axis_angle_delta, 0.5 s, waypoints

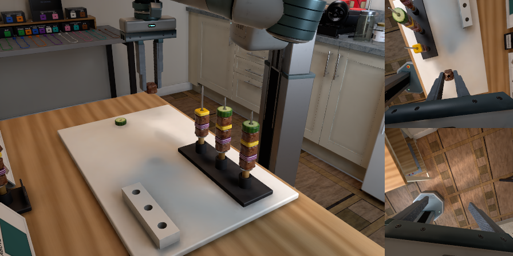R 450 -368 294, 0 0 -100, -14 -99 0, 128. L 519 452 205, 1 0 -100, 97 26 1, 30. Base. Camera 591 1272 496, -20 -87 -46, -98 21 1

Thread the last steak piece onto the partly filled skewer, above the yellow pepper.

right position: 0.0 0.0 0.0
left position: -11.1 6.4 4.8; rotation: 0.05 0.10 0.99 5.2; gripper: 2.7
base: 0.0 0.0 0.0
